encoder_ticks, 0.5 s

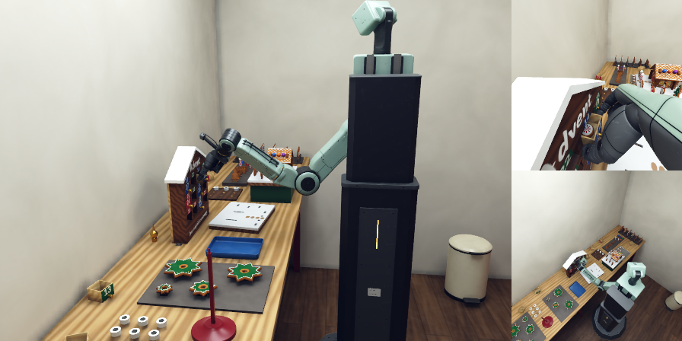R joints -105 37 90 -44 -98 97, 53 708 1082, -2 59 -81, 100 3 -1, 42, tips 19 14 149, 19 99 150, 8 52 82, -13 49 72. Torso joints 665. Base. Camera -1681 134 1611, 94 19 -28, 19 -98 -2
859,2473,3074,1550,935,3149,42,19,14,149,19,99,150,8,52,82,-13,49,72,665,0,0,2048

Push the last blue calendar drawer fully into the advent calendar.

867,2446,3150,1593,903,3111,42,19,14,149,19,99,150,8,52,89,-13,48,79,665,0,0,2048
